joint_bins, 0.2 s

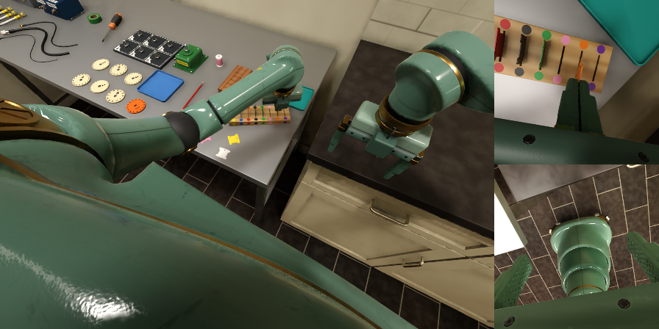R joints 101 19 -107 104 -112 89 -123, 406 -47 219, 0 0 -100, 0 -100 0, 110. L joints 40 14 -31 78 52 -110 97, 567 213 82, 30 11 -95, 58 -81 8, 0. Torso joints 437. Camera 92 34 606, 40 25 -88, 53 -85 0

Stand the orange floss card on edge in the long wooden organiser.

128 128 128 128 128 128 128 255 142 121 122 97 122 136 117 0 128
